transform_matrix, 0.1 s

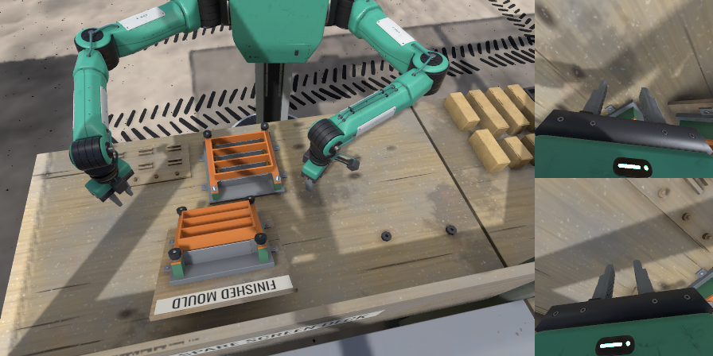R 720 -458 117, 0 0 -100, -83 56 0, 31. L 656 103 103, 0 0 -100, 80 -60 0, 52. Base. Camera 1188 -58 953, -54 2 -84, 1 100 1
right matrix: -0.565 -0.825 0.004 0.720 -0.825 0.565 0.005 -0.458 -0.006 -0.001 -1.000 0.117; gripper: 0.031
left matrix: 0.600 0.800 -0.002 0.656 0.800 -0.600 -0.001 0.103 -0.002 0.000 -1.000 0.103; gripper: 0.052
base: 0.000 0.000 0.000

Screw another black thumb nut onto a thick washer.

right matrix: -0.565 -0.825 0.005 0.720 -0.825 0.565 0.004 -0.457 -0.006 -0.002 -1.000 0.116
left matrix: 0.421 0.907 -0.003 0.683 0.907 -0.421 -0.001 0.149 -0.002 -0.002 -1.000 0.094
